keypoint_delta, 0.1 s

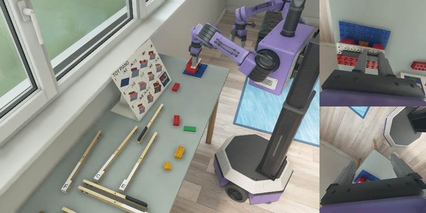R 488 862 1566, 0 100 0, 40 0 -92, 94. L 223 956 1517, 0 100 0, -41 0 -91, 31. Base. Camera 1763, -1 66 75, 100 1 0

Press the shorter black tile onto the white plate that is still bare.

R500500500 L499504500514500529488500472 B500500500
